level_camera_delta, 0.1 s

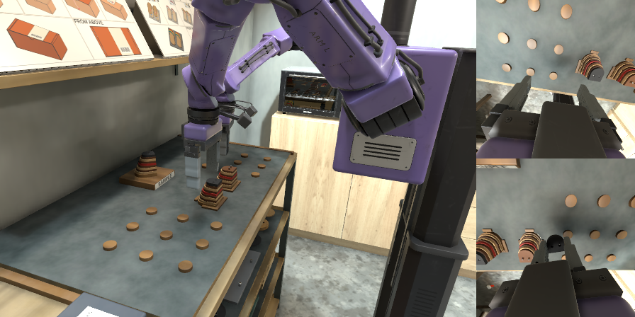R -33 343 980, 0 100 0, 14 0 99, 33. L -65 300 681, 0 100 1, 32 -1 95, 94. Base. Camera 443, 2 36 93, 100 -4 0

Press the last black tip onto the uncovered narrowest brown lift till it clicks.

R513482441500516500497 L494496468499500500500 B500500500
